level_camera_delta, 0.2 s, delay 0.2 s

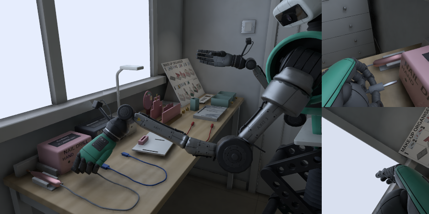R 214 72 1139, -92 -17 -36, -36 -1 93, 96, tips 15 -12 123, 21 106 124, 4 106 125, -13 107 122, -28 104 102. L -245 392 625, -43 88 21, 44 0 90, 1, tips 17 -35 106, 18 -57 107, 6 -45 63, -10 -42 56, -22 -42 51. Base. Camera 417, 0 29 96, 100 1 0

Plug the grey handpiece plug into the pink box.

L491498507496500494499t503477484i506523483m500500500r500500500l501500500
